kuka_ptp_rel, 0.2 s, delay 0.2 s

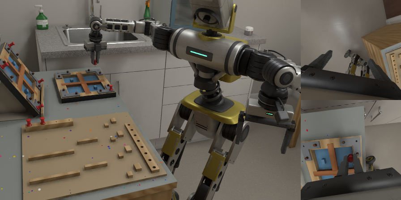R joints 99 132 -94 97 -103 91 73, 81 -665 103, -4 -13 -99, -95 32 0, 15. L joints 97 85 -79 120 -80 105 -119, 330 370 204, 0 0 -100, 42 -91 0, 110. Torso joints 370. Base. Camera 1069 597 671, -68 -58 -45, -67 74 6

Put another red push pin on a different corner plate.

R: PTP_REL {A1 0.17, A2 0.26, A3 -1.31, A4 -1.80, A5 -0.23, A6 -1.42, A7 -0.28}
R: GRIP(0.0)
L: PTP_REL {A1 -0.01, A2 0.10, A3 -0.01, A4 0.02, A5 -0.01, A6 -0.04, A7 -0.07}
